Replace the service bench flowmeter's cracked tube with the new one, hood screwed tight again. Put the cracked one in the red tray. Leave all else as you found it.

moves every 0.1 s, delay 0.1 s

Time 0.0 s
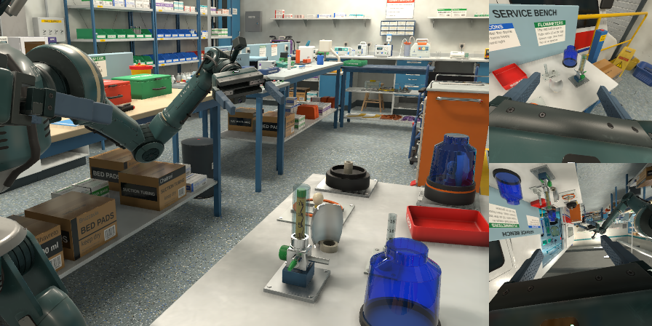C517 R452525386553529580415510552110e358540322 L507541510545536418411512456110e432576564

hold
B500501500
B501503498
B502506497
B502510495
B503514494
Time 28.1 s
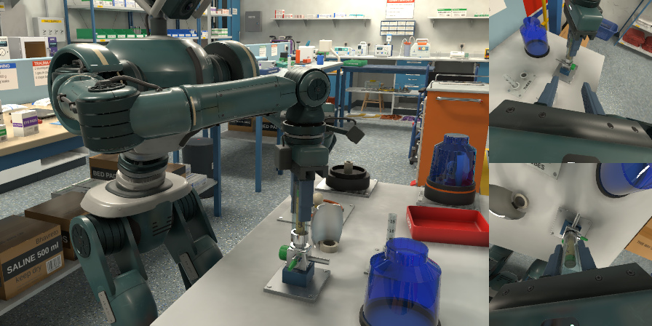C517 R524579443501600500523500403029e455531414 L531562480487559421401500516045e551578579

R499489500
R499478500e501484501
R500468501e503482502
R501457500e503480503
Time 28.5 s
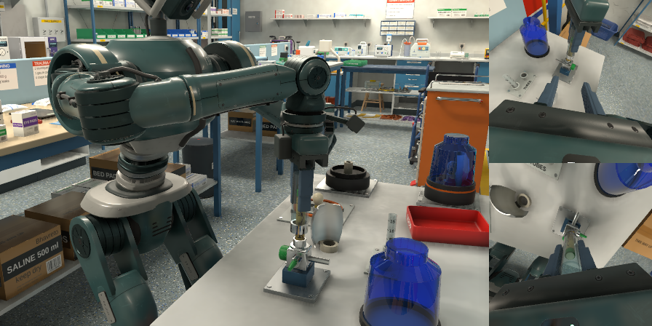C517 R524573443500600500523500403029e455528414 L530562479487559421401500516045e551578579

R501451500e505477505
R500449500498501498500e501471505
R501452499496502495500e494465504 L500499499
R500461493493504490500e487470500 L499499495
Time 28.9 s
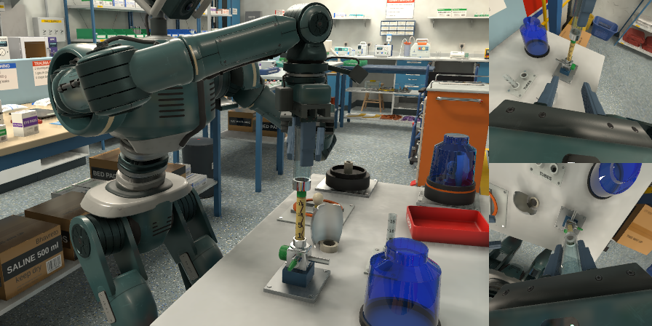C517 R524552443502600498522498402029e456518415 L531562479487559421401500516045e551578579

R498473486490506486500 L498499489
R496488477488508483500 L496499478
R494498469487508481500 L494499468
R492504466487508479500 L493498459499500500500
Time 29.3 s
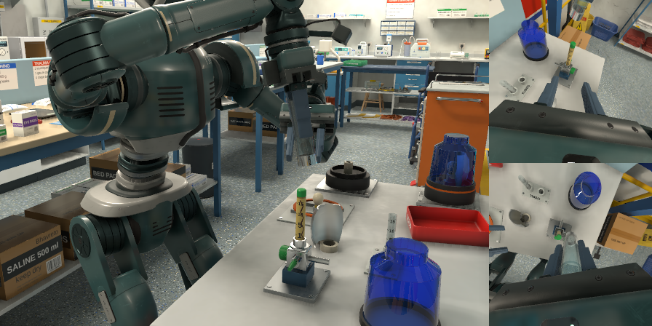C517 R524543436522596483511480403029e448510414 L530562473487559421401500516045e551578574

R491504466487508478500 L492497453
R491504465488507478500 L492497456
R490503463489507478500 L493498462
R489503464491505482500 L496499474
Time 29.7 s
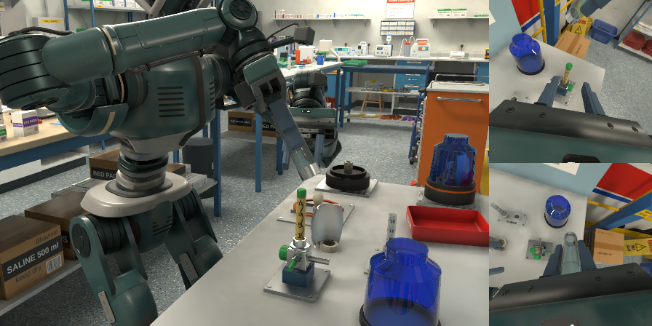C517 R520544421548580463491463408029e431515407 L526561455487559420401500516045e550577556

R489503467493504485500 L497499484
R491503476495503490500 L499499493
R494502485497502494500
hold
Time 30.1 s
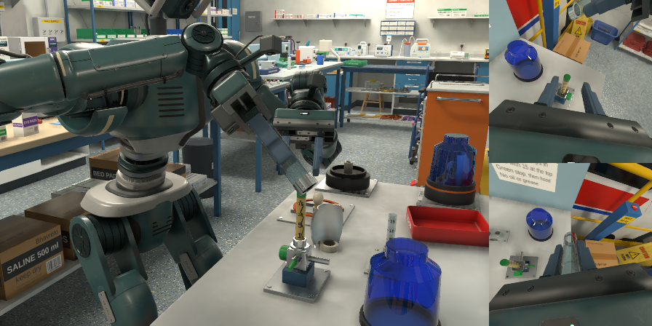C517 R516546409560565454478458412029e415522406 L525561449487559420401500516045e548575549

R499500498
hold
hold
L500503497500500499485
L500505492
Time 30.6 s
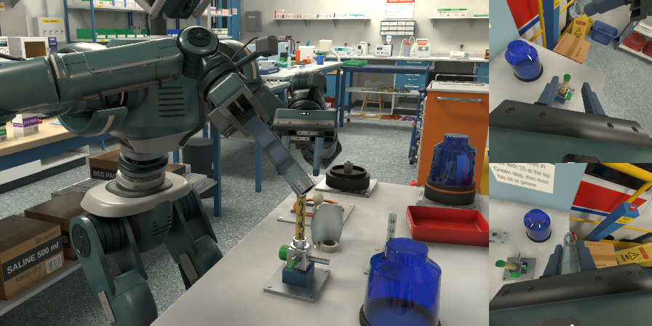C517 R515546408560565453478457412029e413522406 L525561449487559420401500516045e548575549

L500509486
L500511482
L499513480
L499513480
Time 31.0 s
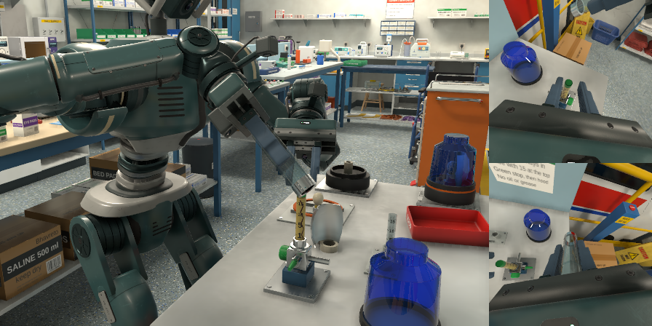C517 R515546408560565453478457412029e413522406 L525566441487559420401501516030e546576546

L499510484
L500507489500500500483
L500503495
hold
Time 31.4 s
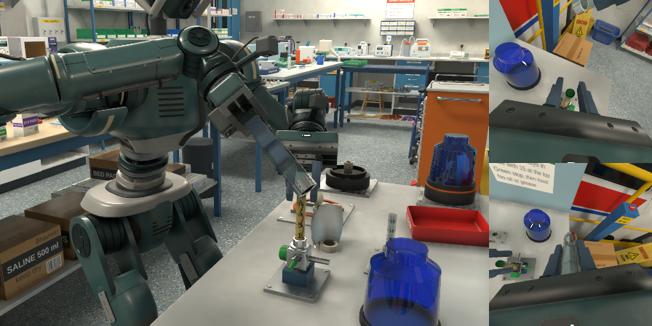C517 R515546408560565453478457412029e413522406 L525569436487559420401501516024e545576543

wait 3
L500500500500500500496
hold
hold
L500495500
L501490501
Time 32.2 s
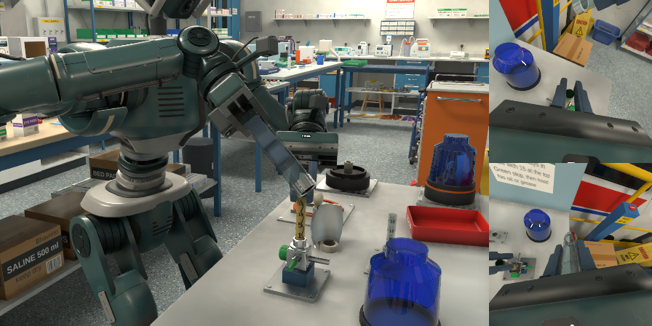C517 R515546408560565453478457412029e413522406 L525569436487559420401501516015e545576543

L503485504500499500500
L506486509
L513496518500498500500
L520508526500498500500e505511527
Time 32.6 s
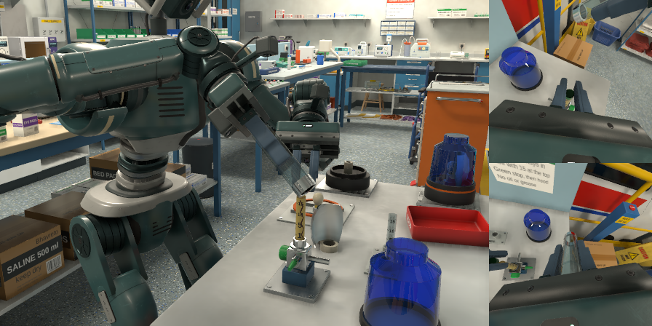C517 R515546408560565453478457412029e413522406 L526564438488559420401501515015e546574543

L525517535500497500500
L528521539500496500500
L530522542500496500500
L530522541500497500500
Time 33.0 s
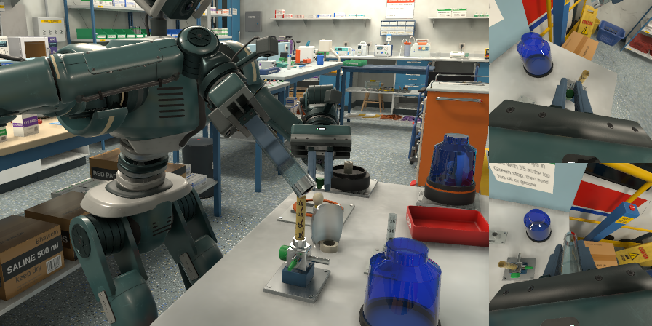C517 R515546408560565453478457412029e413523406 L536569452492559419401501511015e548579558

L526519536500497500500
L522516530
L515511521
L510507513501499500500
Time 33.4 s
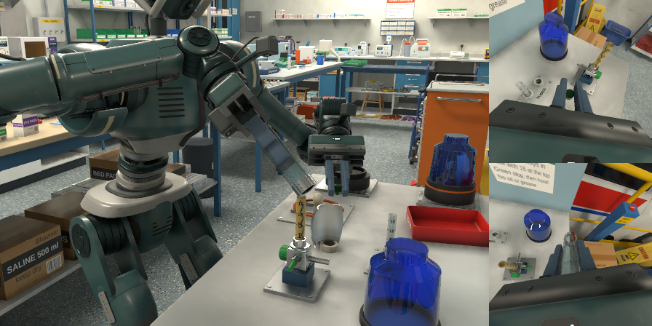C517 R515546408560565453478457412029e413523406 L547577467495558419400501507015e548581578

L504503505
hold
hold
L504500498
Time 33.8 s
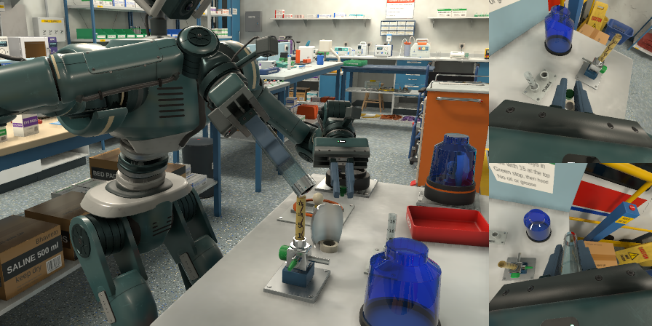C517 R515546408560565453478457412029e413523406 L550579471496559419400501506015e548581582

L511501495
L520501490
L528501486
L534501483
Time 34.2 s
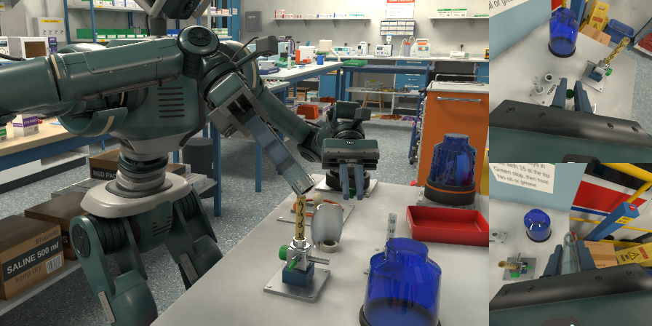C517 R515546408560565453478457412029e413523406 L556579468495559420400501506015e549580580

L535501482
L532502484
L526505488
L515508493
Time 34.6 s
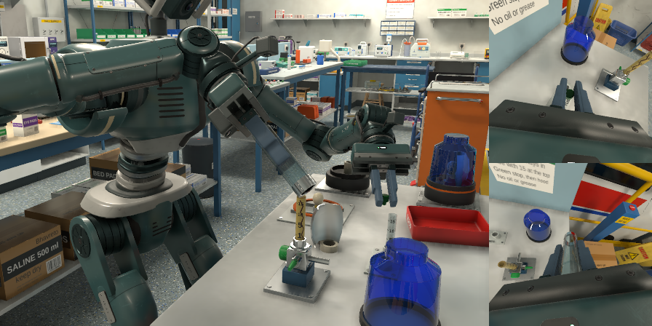C517 R515546408560565453478457412029e413523406 L569580461495559419400500506015e552577573

L506509497
L501506499
L501503500500500501500
hold
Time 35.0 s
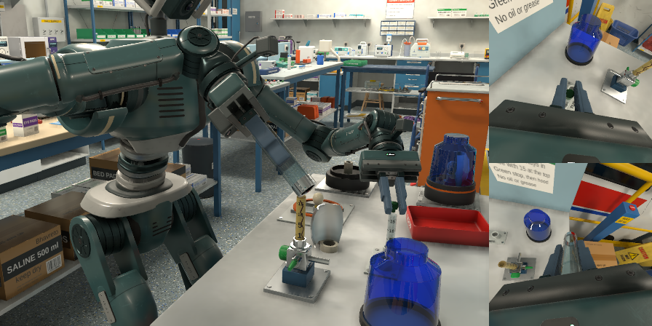C517 R515546408560565453478457412029e413523406 L572583460495559419400500506015e552577571

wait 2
L499500500
L499502500
L499504501
L500505501
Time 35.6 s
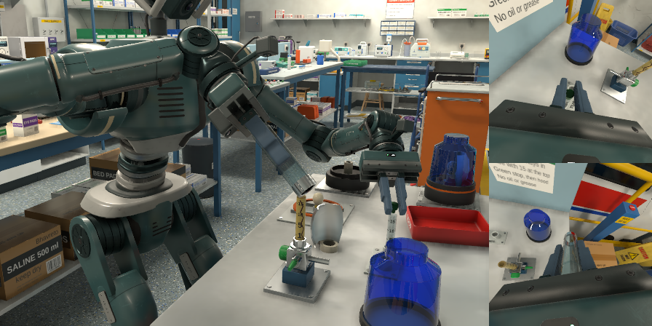C517 R515546408560565453478457412029e413523406 L572583460495559419400500506015e552577571

L500505500
L500505500
L500504500
L501504500
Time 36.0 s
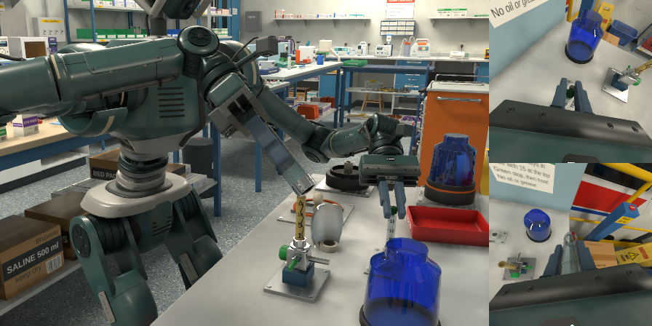C517 R515546408560565453478457412029e413523406 L572585460495559419400499506015e551578571

L500504500
L500500500
hold
hold
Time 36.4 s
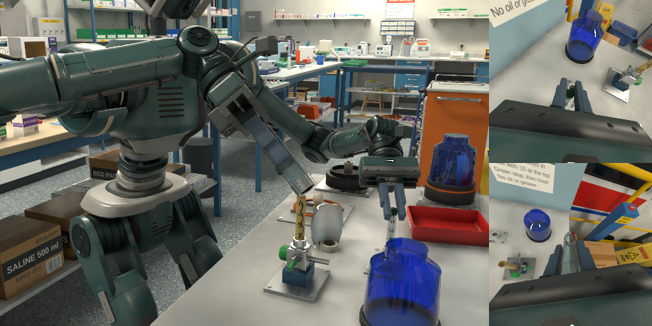C517 R515546408560565453478457412029e413523406 L572586460495559419400500506015e551578572

hold
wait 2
L500500500500500500523
hold
hold
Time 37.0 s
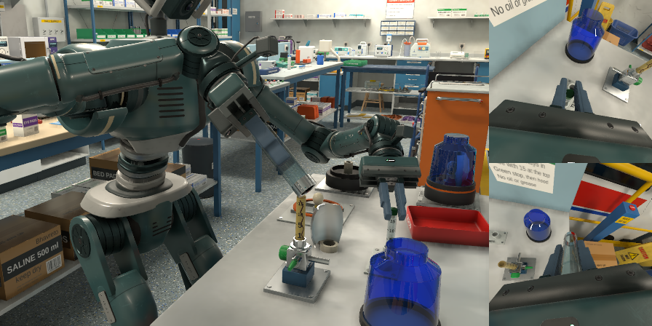C517 R515546408560565453478457412029e413523406 L572586460495559419400500506018e551578571

hold
hold
hold
hold
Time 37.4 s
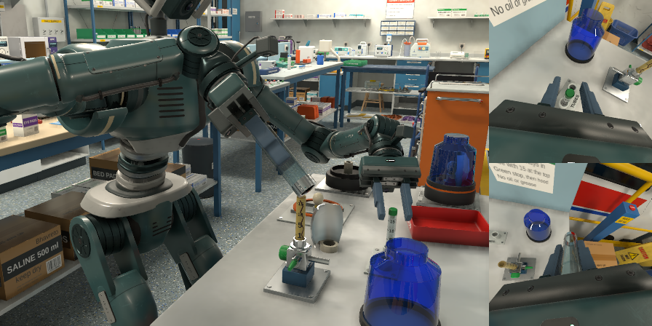C517 R515546408560565453478457412029e413523406 L572586460495559419400500506038e551578571

hold
L500497504
L500493509
L500487517500501500500
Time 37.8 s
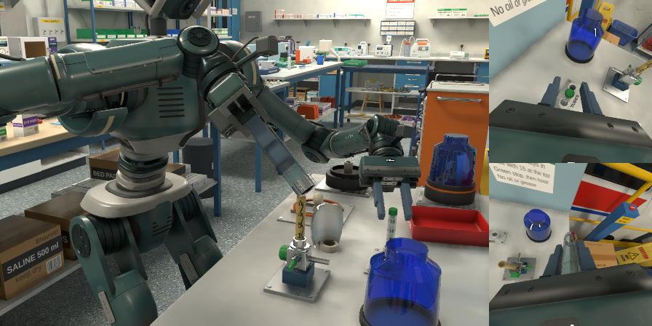C517 R515546408560565453478457412029e413523406 L572585460495559419400500506038e551578572

L498483522
L489482518500502500500
L478483508500502500500
L466487495500503500500
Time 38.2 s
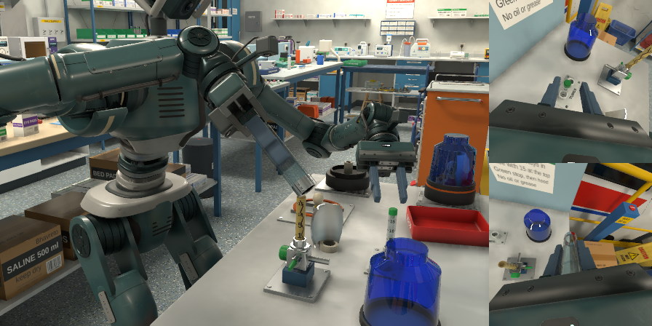C517 R516546408560565453478457412029e413523406 L570579468494559419400500508038e553576578

L457489485500503500500
L452490480500503500500
L450489479500504500500
L450489479
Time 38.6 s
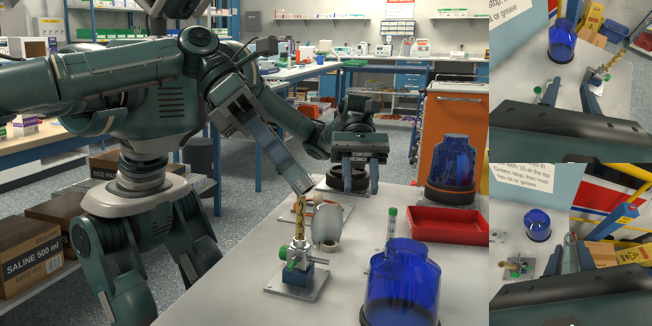C517 R515546408560565453478457412029e413523406 L554574463491559420401500512038e552577574

L451490479500503500500
L457492480
L465496480500502500500
L476503480
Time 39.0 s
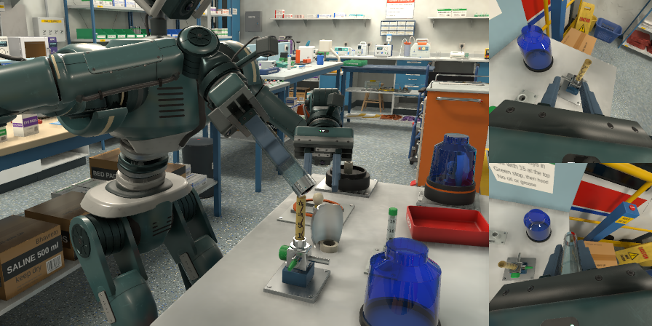C517 R515546408560565453478457412029e413523406 L534570454488559420401500515038e550578561

L485508480
L491512481
L495513481
L497512484
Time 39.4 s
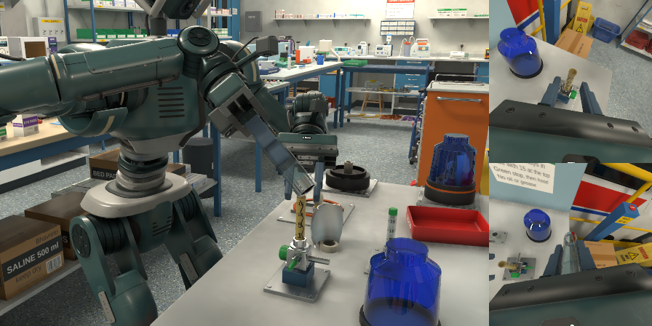C517 R515546408560565453478457412029e413523406 L526573446487559420401500516038e547579553

L498508489499500500474
L499504495
hold
hold
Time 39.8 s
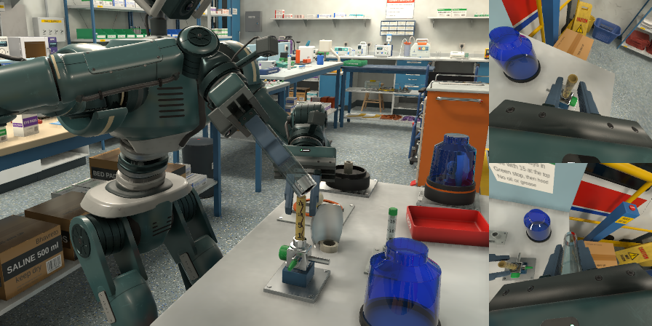C517 R515546408560565453478457412029e413523406 L526576441487559420401501516020e545580550

hold
L500495500
L500489500500500500496
L500481500
